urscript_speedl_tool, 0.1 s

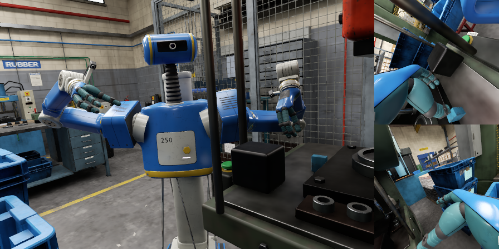R -231 33 652, 86 49 -16, -17 -2 -98, 96, tips 15 -12 123, 21 106 124, 4 106 125. L 332 176 728, 26 94 -21, 68 -3 73, 56, tips 15 -11 124, 21 -82 126, 4 -83 125. Base. Camera 309, -2 17 99, 100 9 0

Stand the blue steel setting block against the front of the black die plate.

halt
